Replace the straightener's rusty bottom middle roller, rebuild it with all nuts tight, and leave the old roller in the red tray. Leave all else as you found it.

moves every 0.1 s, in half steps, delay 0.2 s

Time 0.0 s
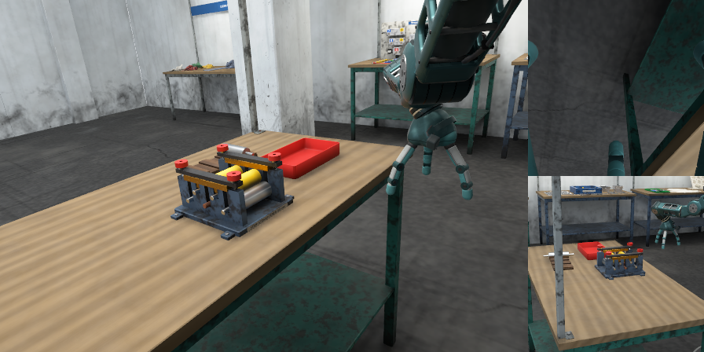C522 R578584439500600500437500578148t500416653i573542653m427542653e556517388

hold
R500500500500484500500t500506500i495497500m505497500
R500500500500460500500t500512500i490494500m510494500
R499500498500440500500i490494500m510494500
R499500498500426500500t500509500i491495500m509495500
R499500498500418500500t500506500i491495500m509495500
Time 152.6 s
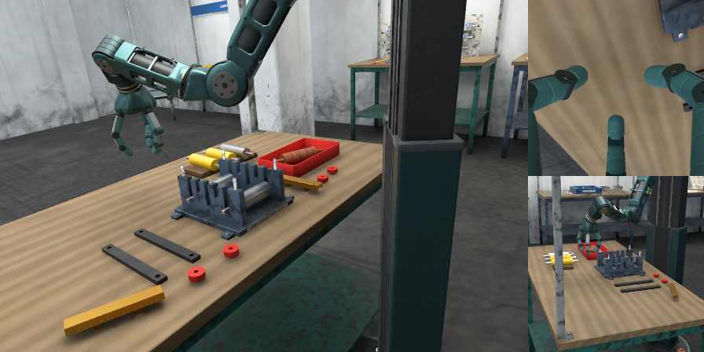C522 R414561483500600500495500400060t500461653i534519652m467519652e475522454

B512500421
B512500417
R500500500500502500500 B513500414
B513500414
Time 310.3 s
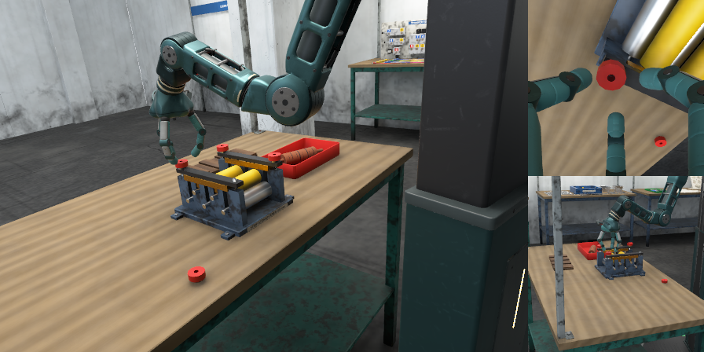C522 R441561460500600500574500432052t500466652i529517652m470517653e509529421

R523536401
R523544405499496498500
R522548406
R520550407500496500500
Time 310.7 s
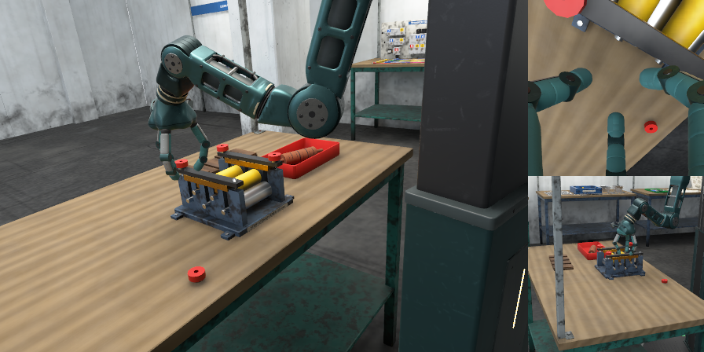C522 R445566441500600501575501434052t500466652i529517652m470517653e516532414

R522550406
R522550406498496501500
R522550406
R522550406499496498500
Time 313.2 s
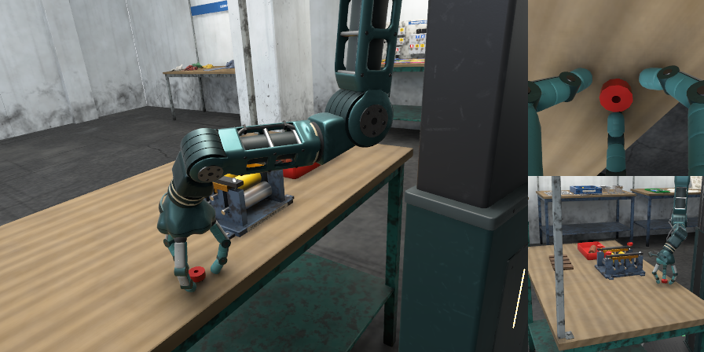C522 R456598393500600499579500439047t500468652i528516652m473516653e532535405

Rt500501500i498499500m502499499
Rt500505498i494496497m507496497
Rt500508497i489494495m511494495
Rt500512496i486492494m514492494
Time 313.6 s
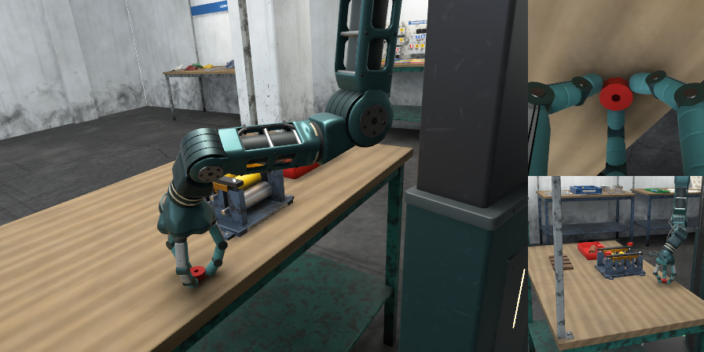C522 R456598393500600499579500439031t500476652i521512653m480511652e532535405

Rt500510496
hold
R500496500
R501478502
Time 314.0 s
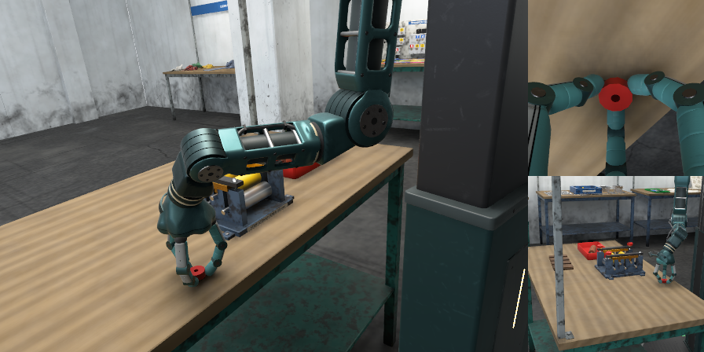C522 R456598393500600499579500439026t500478652i519511652m482510652e532535405

R503456508
R512440528
R521432553
R529432572
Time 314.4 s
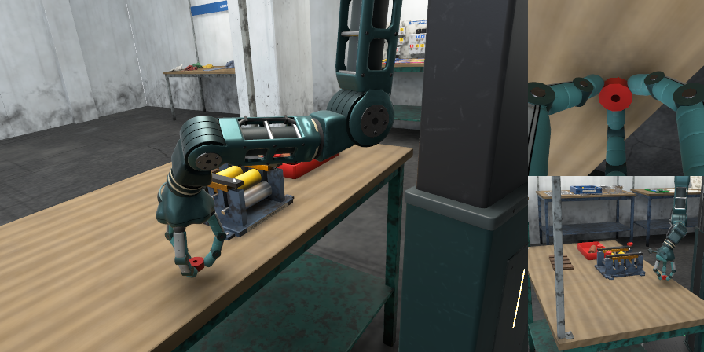C522 R456592394500600499579500439026t500478652i519511652m482510652e533535405

R531434578
R532438580502502499500
R531438578
R532440577
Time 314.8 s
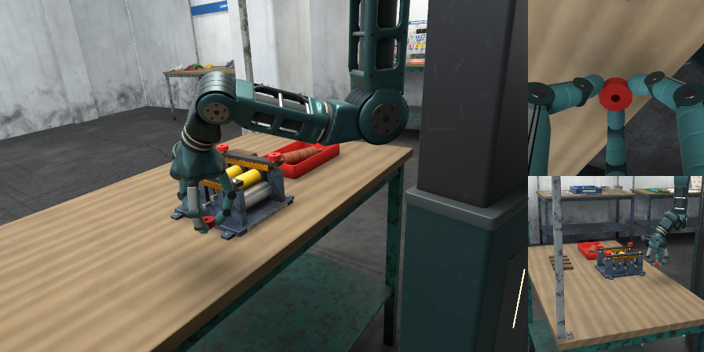C522 R463576411499600499579500438026t500478652i519511652m482510652e541536408

R532442580
R532450584
R534464583
R525492563
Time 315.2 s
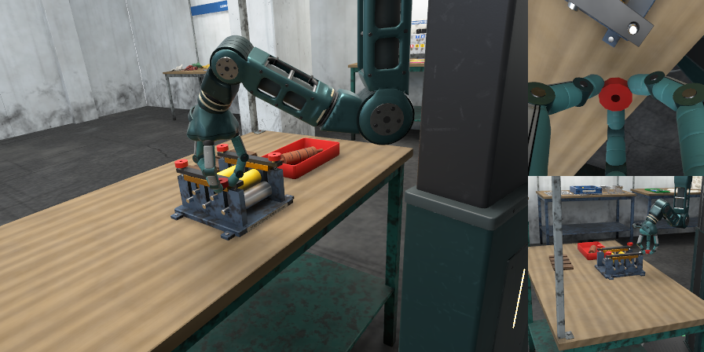C522 R470564428500600499579500438026t500478652i519511652m482510652e542536407

R514518536
R506520516
hold
R500502500
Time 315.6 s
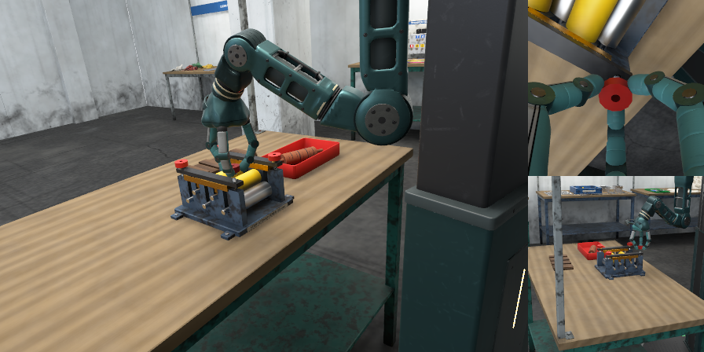C522 R474565437500600499579500438026t500478652i519511652m482510652e543536406

hold
hold
R501500497
hold
R501504497
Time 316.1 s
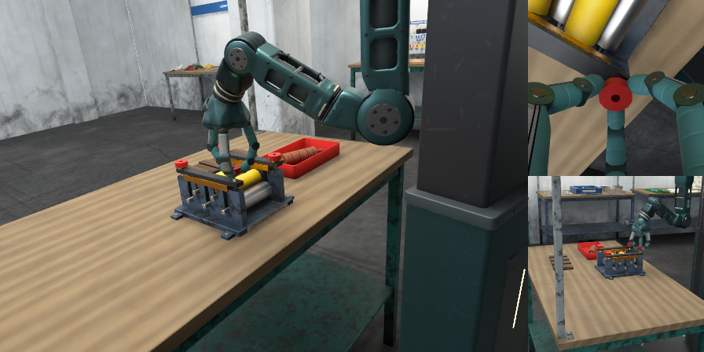C522 R474565437500600500579500438026t500478652i519511652m482510652e544535405

R499508498
R500512500
R500510500500506500500
R500508500500532500500
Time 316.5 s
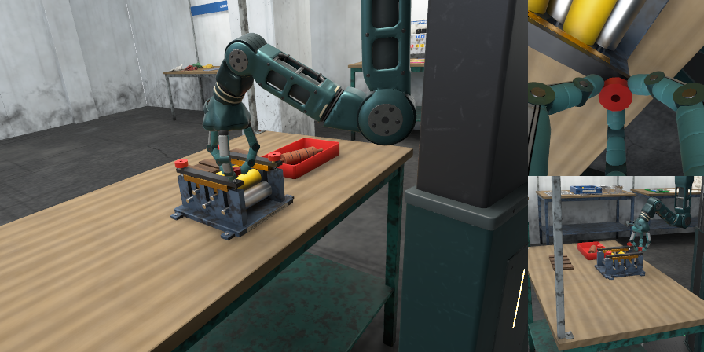C522 R474566437500600500579500438026t500478652i519511652m482510652e544535405

R500504500500560500500
R500504500500576500500
R500504500500578500500
R500504500499580498500
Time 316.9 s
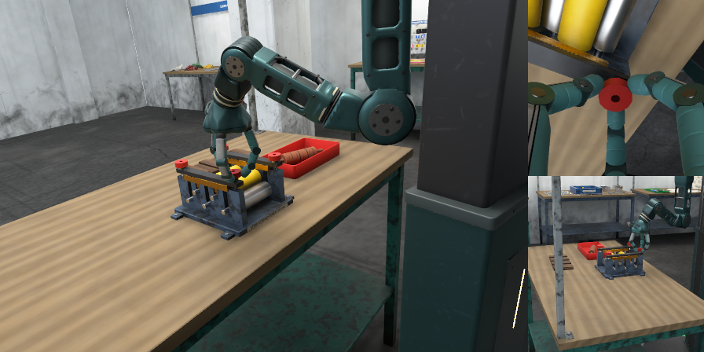C522 R474567437500600500564500423026t500478651i518511652m482510652e543535406

R500504500499576498500
R500502500499548498500
R502502499502520499500
hold
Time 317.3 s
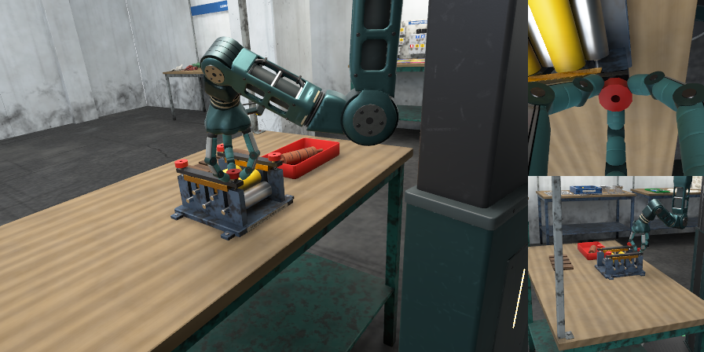C522 R474567437499600500514500401026t500478651i518511652m482510652e536536408

hold
R500504500499498498500t500507498i491495496m510495496
Rt500502499i497498499m503498499
R502502499499496498500t500499500i501500500m499500500
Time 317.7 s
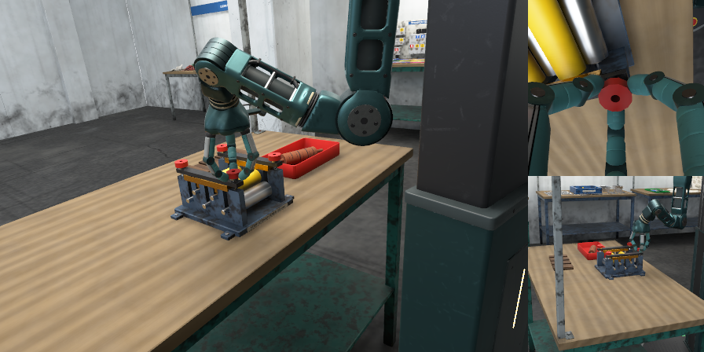C522 R473567437500600501506501400026t500478651i518511652m482510652e534536408

R504502495500494500500t500499500i501501500m499501500
R519502478500492500500t500498500i502501500m498501500
R534500458498492501500t500498500i502501500m498501500
R537500451497492499500t500498499i506503500m494503500
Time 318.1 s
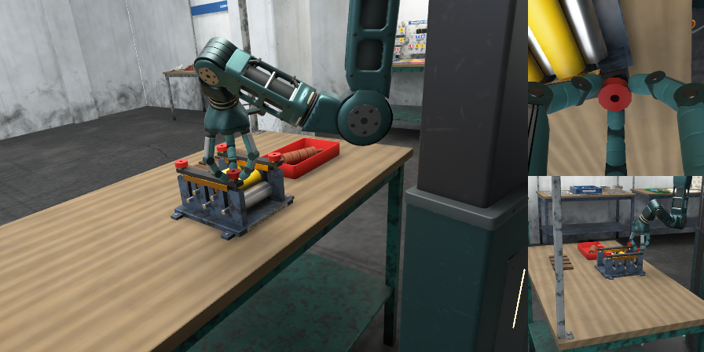C522 R474567436500600501509501400029t500475652i519511652m481511652e537536408

R525502455497492499500t500498498i509505500m491505500
R501502458499490498500
R481502465499490498500t500499498m494503500
R463500477498490501500
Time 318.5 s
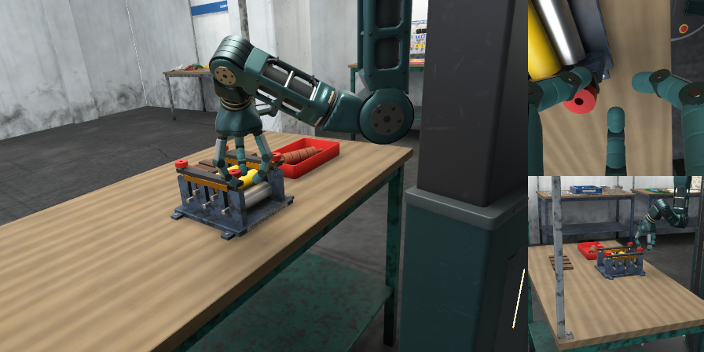C522 R480567429500600500513500401043t500465653i524514652m476514652e543536407

R449500488499490503500i501501501
R447500504498488501500t500495502
R459502518497488499500t500491503
R479502531498490501500t500490504
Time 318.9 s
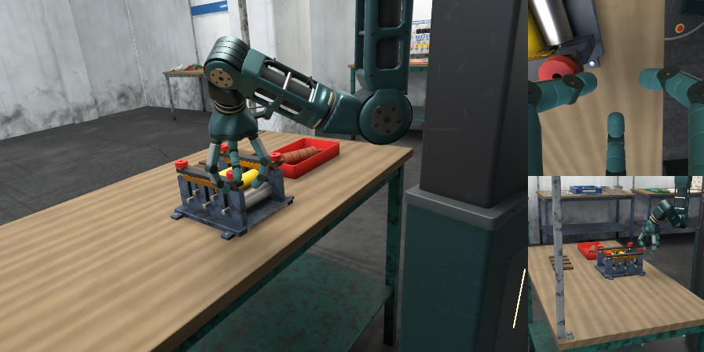C522 R475567423500600501520501402047t500472649i530517652m471517652e537536407

R500502536500492500500t500491503
R521500532500492500500t500497501
R534498526500492500500t500499500
R543500514500492500500t500502500
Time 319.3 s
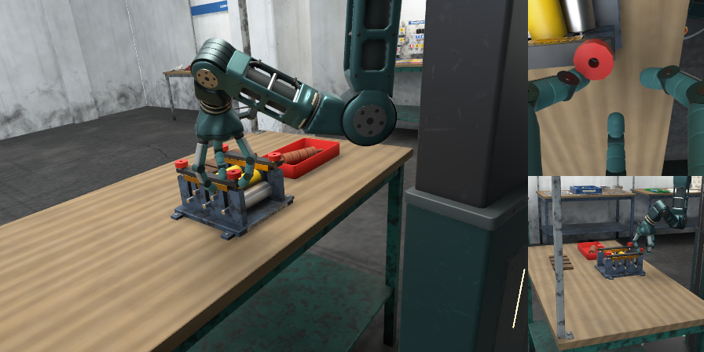C522 R470568428500600500526500403053t500463653i530517653m471517652e536536408

R547500502500492500500t500505500
R543500488500492500500t500507499
R531500477500492500500t500510498
R509500467500492500500t500511498
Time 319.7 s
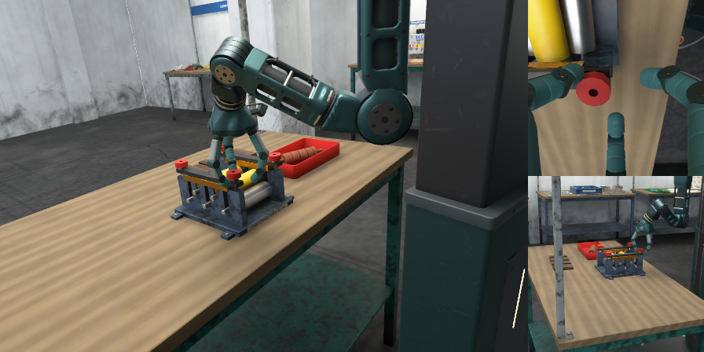C522 R479567432500600500532500405057t500457654i530517653m471517652e546535406

R490500463500492500500t500511498
R471500467500490500500t500510498
R455500475500488500500
R451500492500488500500t500498500
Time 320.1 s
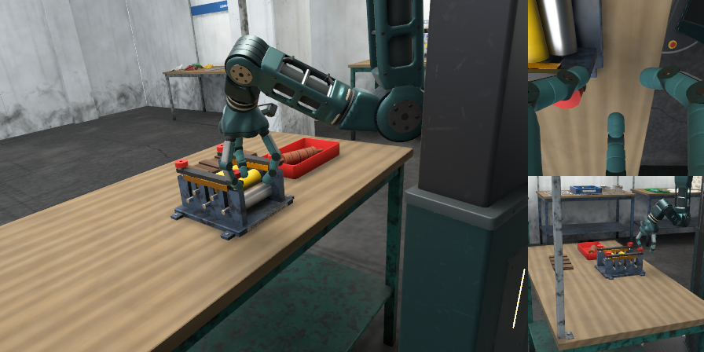C522 R482568427500600500536500407049t500469652i530517653m471517652e547535407

R458502509498490501500t500494502
R475500524498490501500t500493502
R495500532498492501500t500493502
R514498532500492500500t500494501
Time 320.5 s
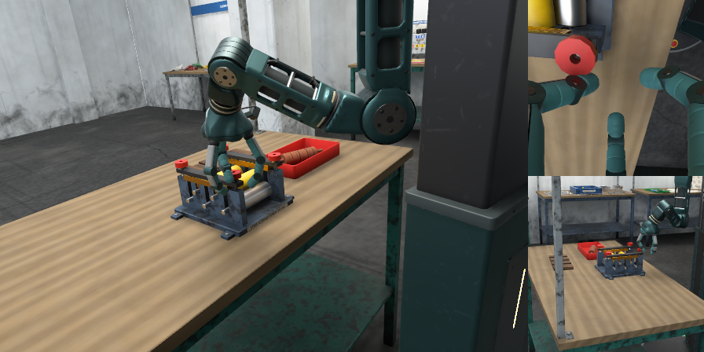C522 R473568425500600501543500409048t500472651i530517653m471517652e542536407

R528500532502492499500t500494501
R544502526501492497500t500497500
R550502514500494500500
R547500498500494500500t500505499
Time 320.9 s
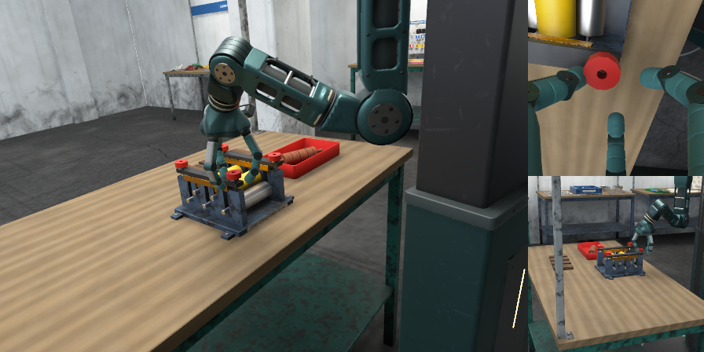C522 R474567431500600500549500413055t500461653i530517653m471517652e543536407

R537500483500492500500t500507499
R518500469499492498500t500508499
R499500462499492498500t500509499
R479500461500490500500t500510498
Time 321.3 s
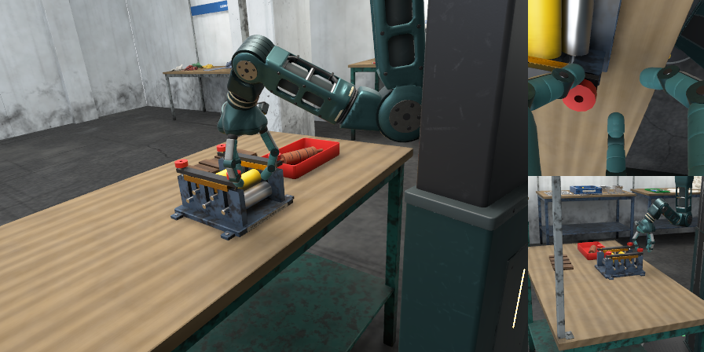C522 R483568432500600500554500416056t500458653i530517653m471517652e553534405

R460500465499488503500t500508498
R448498477499488503500
R453500495498488501500t500496502
R468502517498490501500t500493502
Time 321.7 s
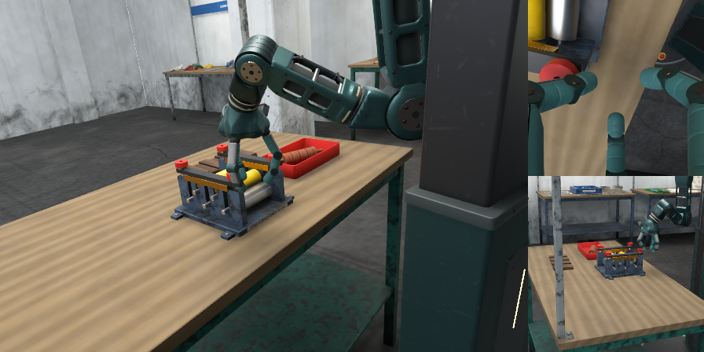C522 R481568426500600501557500418047t500473650i530517653m471517652e551535406

R487502531500490500500
R507498536500490500500t500497501
R522498536500492500500t500496501
R537500531500494500500
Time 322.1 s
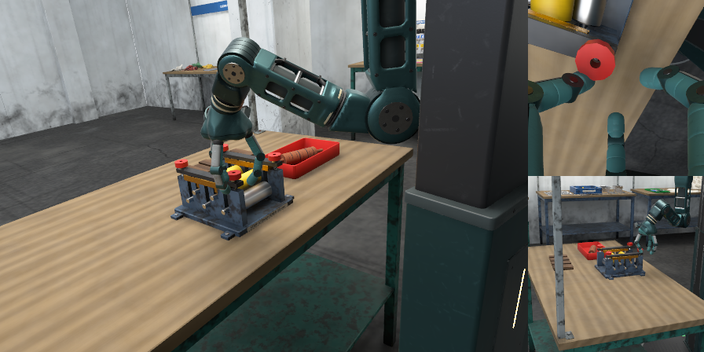C522 R474568429500600500564500423050t500468652i530517653m471517652e546535406

R545502521500494500500
R547502505501492497500t500507499
R541502489501492497500t500509499
R526502473499492498500t500510498
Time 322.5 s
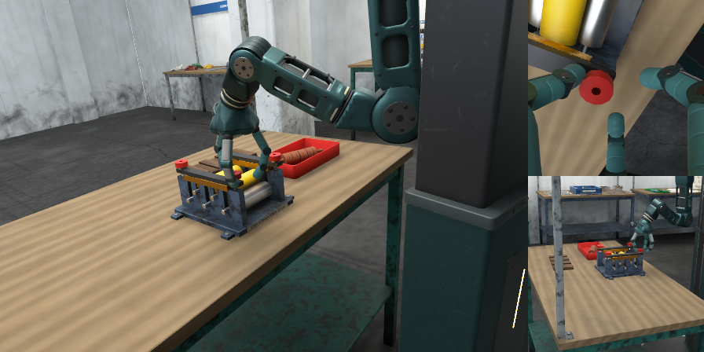C522 R480568435499600500568501427056t500459654i530517653m471517652e552534403

R508500461500492500500t500511498
R487500456498490501500t500509498
R468500459498488501500t500504499
R461500473500488500500
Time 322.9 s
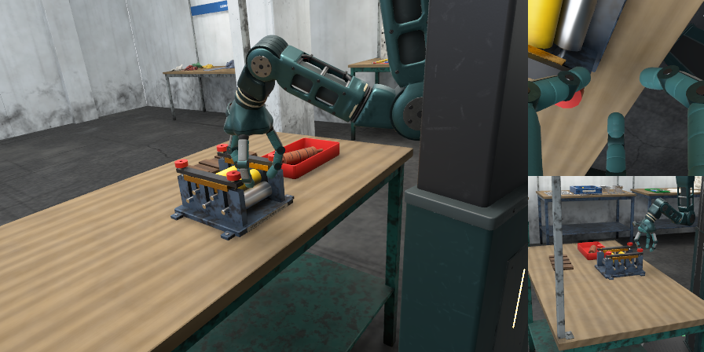C522 R485568431500600501571500430049t500470652i530517653m471517652e557534403

R460502491500490500500t500495502
R469502511497492499500t500494502
R483500526497492499500t500494501
R499498534500492500500t500495501
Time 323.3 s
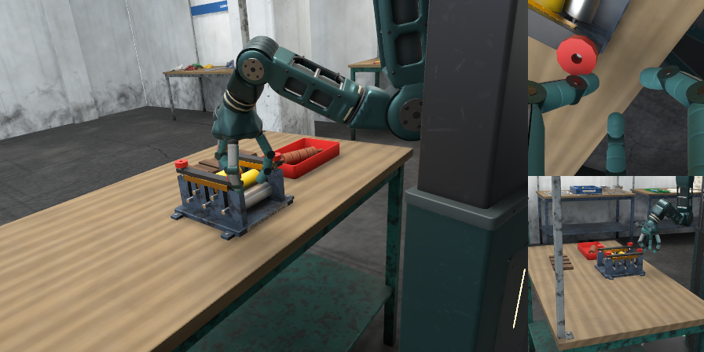C522 R478568426500600501576501435047t500472651i530517653m471517652e553534405

R509498539503492501500t500494501
R514500532t500497500
hold
Rt500503499
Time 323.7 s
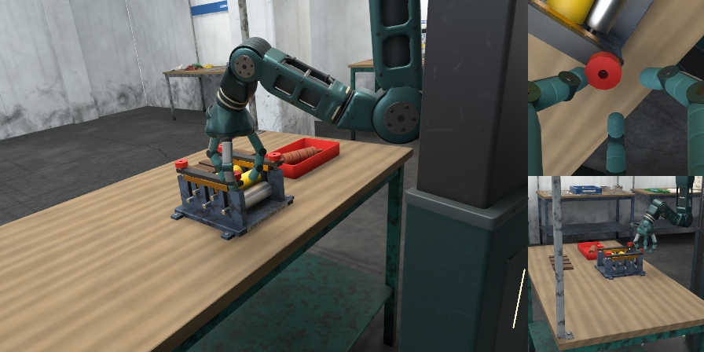C522 R476568431500600500580500440053t500463653i530517653m471517652e549535404

Rt500505499
Rt500506499
R506500498t500507499
R519500507t500508499
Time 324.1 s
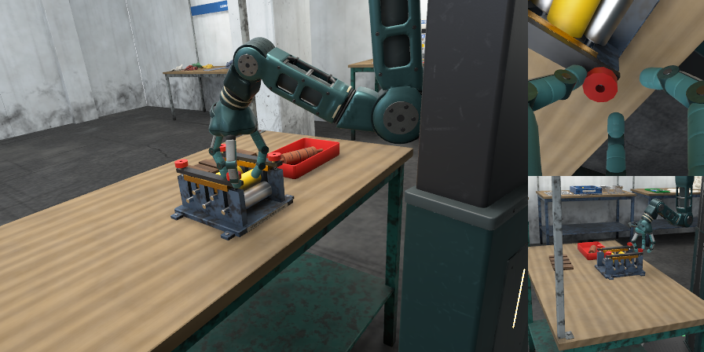C522 R477568434500600500580500440055t500461653i530517653m471517652e549535404

R533502514t500509499
R543502507t500510498
R542502491t500511498
R530500473t500512497
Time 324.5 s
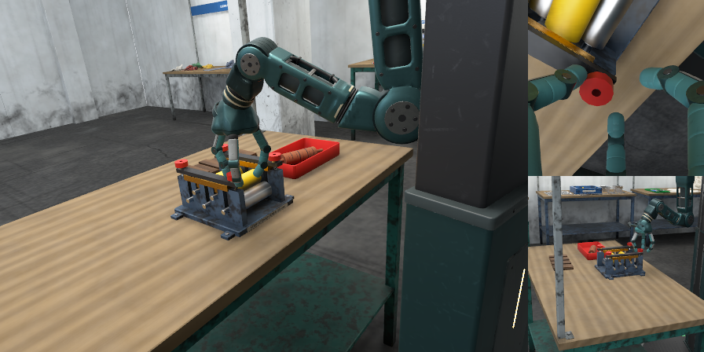C522 R480568436499600501580501440055t500461654i530517653m471517652e553534402

R513500458t500511497
R491500451
R473500456t500502500
R464502471t500497501
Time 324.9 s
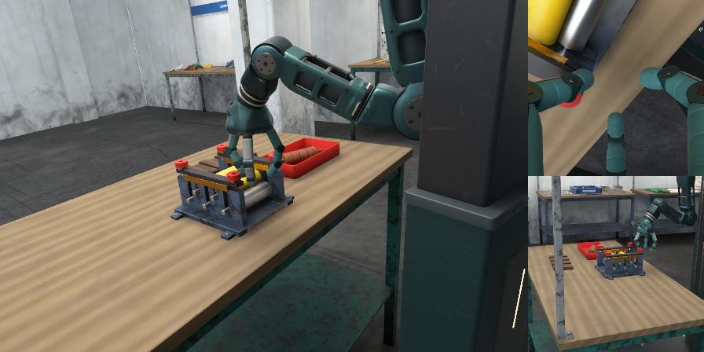C522 R485568433500600501579500439048t500471651i530517653m471517652e557533401

R461502488t500494502
R456500506t500493502
R455498523t500493502
R472500545
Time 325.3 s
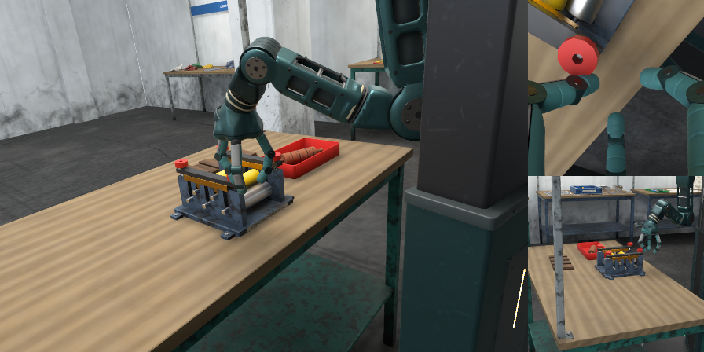C522 R479568426500600501580500440047t500473651i530517653m471517652e554534404

R494502557
R504500543
hold
hold
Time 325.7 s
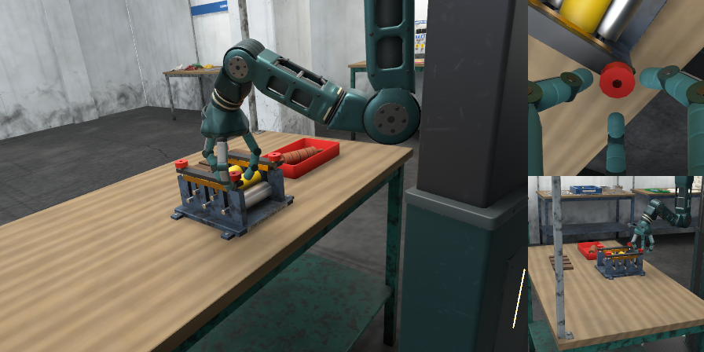C522 R473568436500600500580500440051t500466653i530517653m471517652e545535405

hold
hold
hold
hold
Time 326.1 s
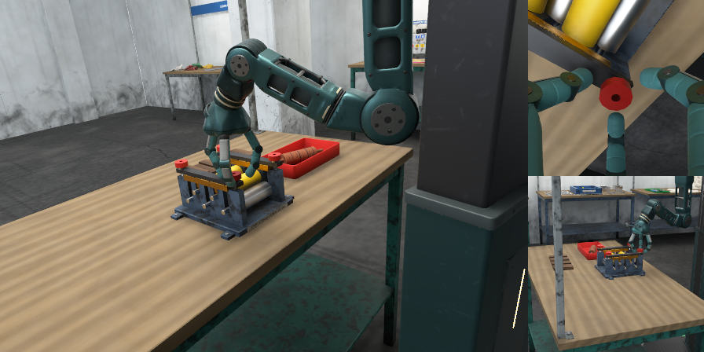C522 R474568437500600500580500440051t500466653i530517653m471517652e545535405

R500502500
hold
hold
hold
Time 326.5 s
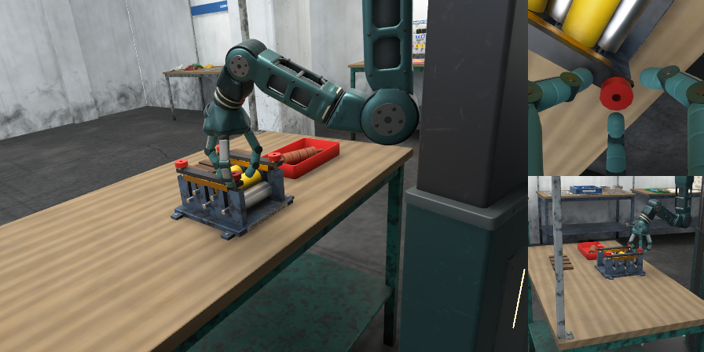C522 R473568437500600500580500440051t500466653i530517653m471517652e545535405

Rt500506500i494497500m504498501
Rt500511500i490494500m509495501
Rt500512500i489494500m510494501
Rt500506500i495497500m510494500
Rt500505500i495497500
Rt500506497i492495496m507496496
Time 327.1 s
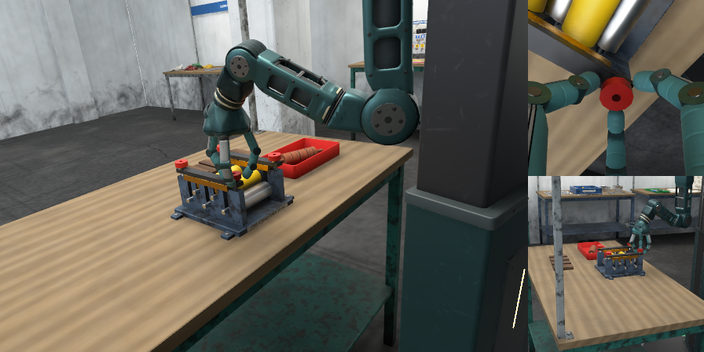C522 R473568437500600500580500440032t500476653i521512653m478513653e545535405

R501500497t500515493i481489490m516491490
Rt500521490i474485484m523487485
R500498500t500519491i477487486m520488488
Rt500523488i472484482m524486484
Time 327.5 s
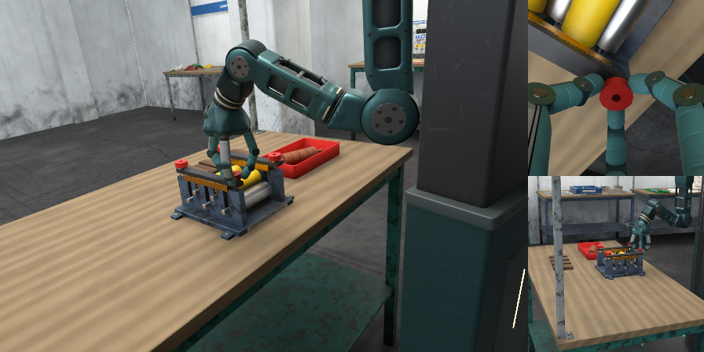C522 R473569437500600500580500440026t500478652i519511653m483510652e545535405

R502496499500514500500t500525486i469482478m527484481
R502496499500540500500t500527484i467480475m530482478
R500496500500560500500
R502496499500568500500t500527484
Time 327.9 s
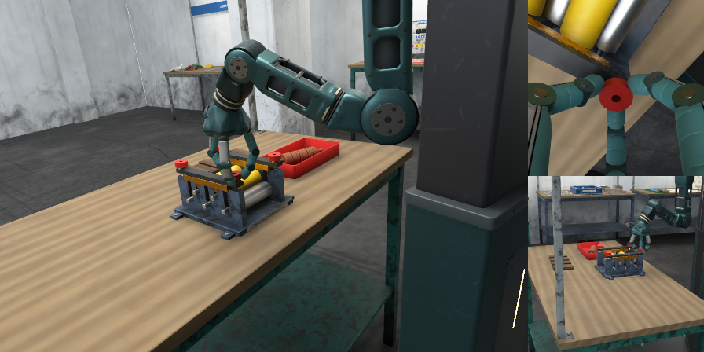C522 R474569437500600500576500435025t500479652i518511652m483510651e545535405

R502496499500570500500t500528484i466480474m532481476
R501496497500568500500
R501496497500568500500t500529483i465479473m533481475
R502494499500568500500
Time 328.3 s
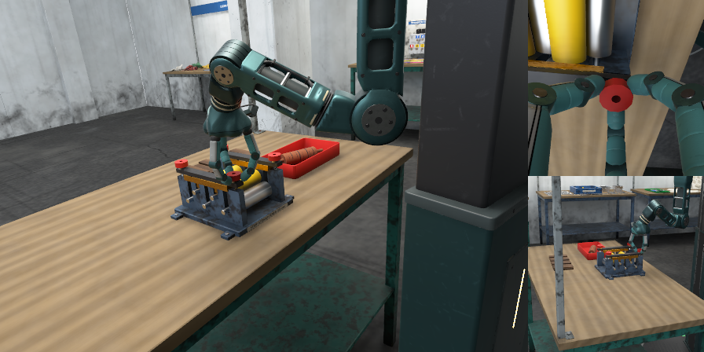C522 R473569437500600500537500407024t500479652i518510652m483510651e541536407

R502494499500554500500
R501496497500530500500t500528483i466480473m532481475
hold
Ri466480474m531481476
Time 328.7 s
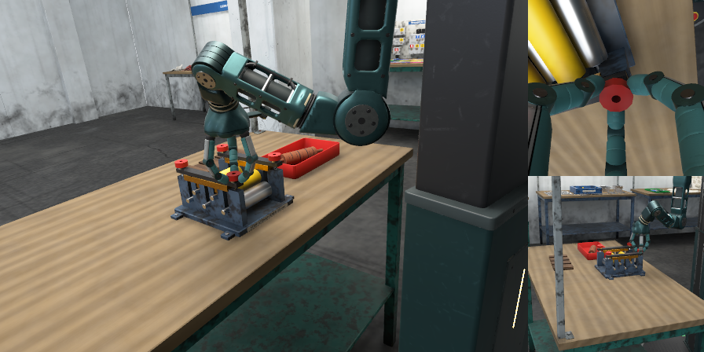C522 R473569437500600500497500400024t500479652i518510652m483510651e534536408

hold
R502500499
hold
Ri466479473m532481476
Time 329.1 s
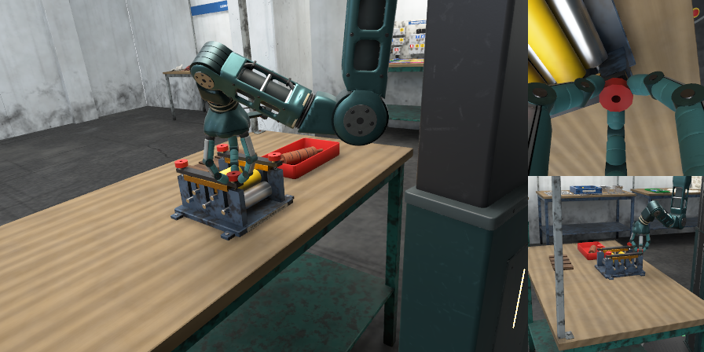C522 R473569437500600500495500400024t500479651i518510652m483510651e533536408

hold
R500500500500500500500
hold
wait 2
R502496499t500521489i474484483m524486485
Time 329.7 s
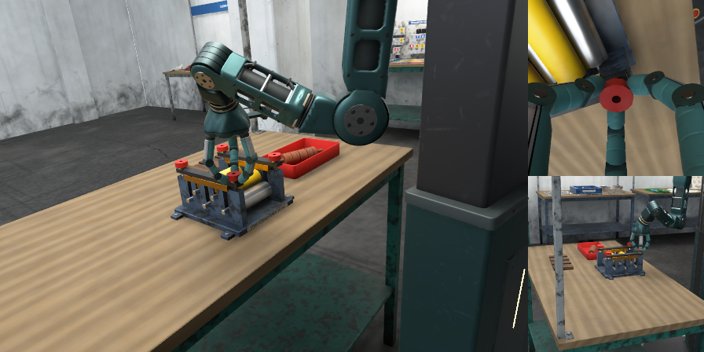C522 R473569437500600500496500400024t500479651i518510652m483510651e533536408

R501494497t500506498i492495497m508495497
Rt500499500i501500500m499500500
Rt500499500
Rt500499499i501501499m499501499
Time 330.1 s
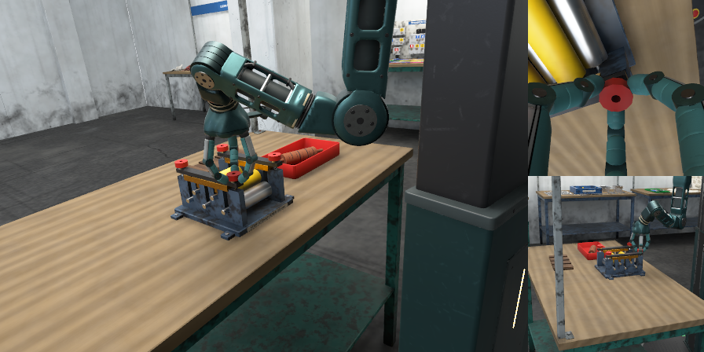C522 R473569437500600500496500400026t500478652i519511652m482510652e533536408

R502498499500496500500t500499499i501501499m499501499
R502500499499466498500t500495500i506503500m494503500
R500500500499432498500t500493500m494504500
R500500500500414500500m494503501
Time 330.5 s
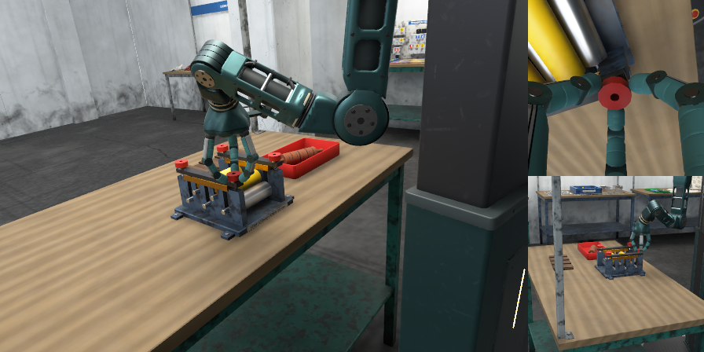C522 R473568437500600500499500400031t500475652i520512652m480511651e533536408

R502500499501412502500t500498500
R503500501501412502500i501501500
R501500502500418500500
R498500501500446500500
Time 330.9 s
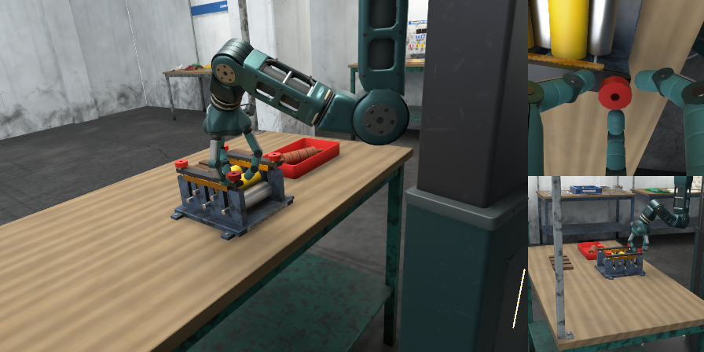C522 R474568436500600500556500417043t500469652i525515652m474515652e541536407

hold
hold
hold
hold
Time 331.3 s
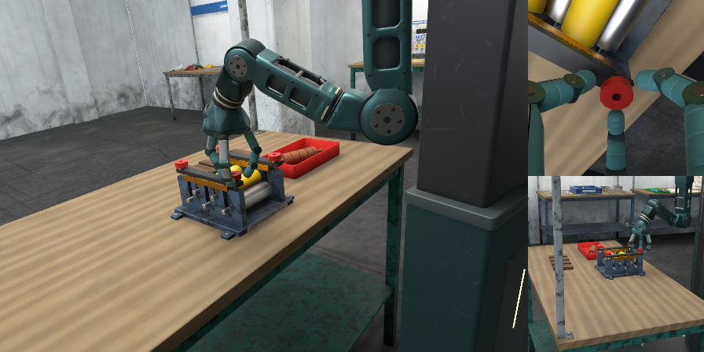C522 R473568437500600500579500439043t500470652i526515652m474515652e545535405

hold
R503500501
hold
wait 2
Rt500505500i495497500m505497500
